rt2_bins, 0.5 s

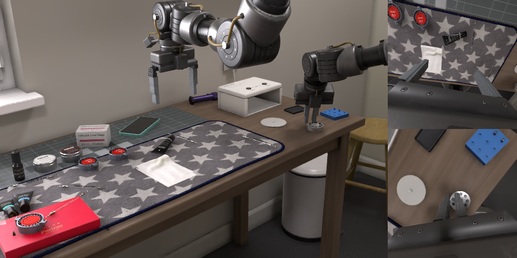R 492 -220 33, 26 -22 -94, -65 -76 0, 13. L 595 218 182, 0 0 -100, 0 -100 0, 110. Camera -391 874 546, 75 -55 -37, -60 -80 -4

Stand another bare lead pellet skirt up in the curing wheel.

0 126 68 135 128 128 160 225 128 128 128 128 128 128 0
